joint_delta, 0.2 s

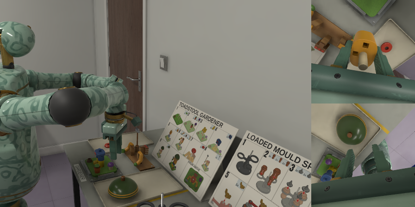R joints 129 58 -118 124 -107 95 -112, 410 -255 196, 0 1 -100, -57 -82 -1, 37. L joints 91 27 -81 98 123 -118 -39, 492 96 149, 1 0 -100, -50 86 0, 43. Torso joints 291. Base. Camera 194 -1164 654, 35 89 -29, 93 -37 1

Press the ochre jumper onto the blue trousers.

L542471438540509559771490 B500500500
